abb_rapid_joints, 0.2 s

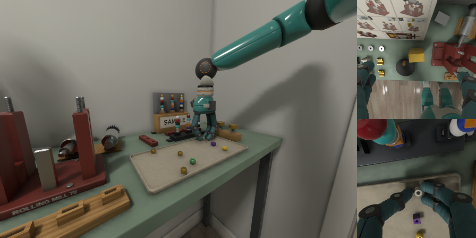R joints 126 94 -113 111 99 -66 133, 468 -368 800, 0 0 -100, -9 -100 0, 13, tips 0 -15 145, 12 15 146, -12 14 146. L joints 151 73 -97 90 -60 100 -43, 509 225 1079, 0 0 -100, 0 -100 0, 126, tips 0 75 145, 12 -74 147, -12 -74 147. Torso joints 366. Base. Head -34 10. Camera 169 -52 944, 81 -55 -18, -56 -83 0
T_ROB_R: MoveAbsJ [125.6,94.0,-112.6,110.7,99.1,-66.0,132.9], vmax, fine, tool0;
T_ROB_R: g_MoveTo 12.5;
T_ROB_R: Set_thumb [0.0,-15.1,145.2];
T_ROB_R: Set_index [11.5,14.5,146.4];
T_ROB_R: Set_middle [-11.5,14.5,146.3];
T_ROB_L: MoveAbsJ [150.9,73.3,-96.9,89.5,-59.6,100.4,-43.1], vmax, fine, tool0;
T_ROB_L: g_MoveTo 126.1;
T_ROB_L: Set_thumb [0.0,75.1,145.4];
T_ROB_L: Set_index [11.5,-74.0,146.6];
T_ROB_L: Set_middle [-11.5,-74.0,146.6];
Set_torso [366.5];
Set_base [0.0,0.0,0.0];
Set_head [-34.3,10.5];

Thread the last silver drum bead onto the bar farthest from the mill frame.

T_ROB_R: MoveAbsJ [125.4,93.9,-112.8,110.6,98.9,-65.9,133.0], vmax, fine, tool0;
T_ROB_R: g_MoveTo 4.0;
T_ROB_R: Set_thumb [0.0,-11.0,145.2];
T_ROB_R: Set_index [11.5,9.6,146.4];
T_ROB_R: Set_middle [-11.5,10.6,146.3];
T_ROB_L: MoveAbsJ [150.9,73.3,-96.9,89.4,-59.6,100.4,-43.1], vmax, fine, tool0;
